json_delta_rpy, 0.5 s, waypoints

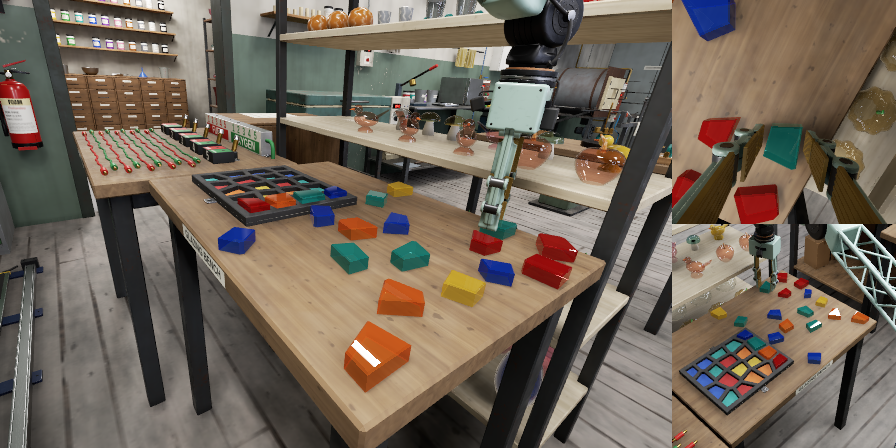R 1046 -310 842, -1 0 -100, 94 33 -1, 60. Camera 384 -637 1073, 58 72 -38, 80 -60 6

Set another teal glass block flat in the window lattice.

{"arm": {"position": {"x": -0.2, "y": -0.1, "z": -2.5}, "rotation": {"roll": -0.2, "pitch": -0.5, "yaw": 0.2}, "grip": 0.23}}
